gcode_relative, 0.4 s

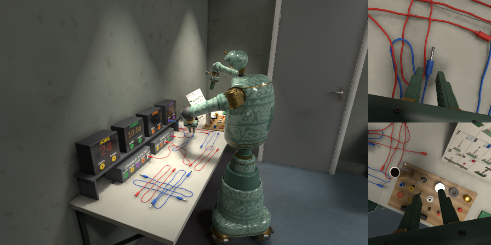R 409 -503 355, 20 15 -97, 59 -80 0, 29. L 455 -101 53, 2 -37 -93, -100 -6 1, 23. Base. Camera -164 1469 753, 38 -86 -34, -92 -40 -2

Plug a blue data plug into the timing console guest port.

T2 G91 G1 X0.6 Y-8.1 Z-26.7 A-0.2 B-0.1 C0.8 S21.6
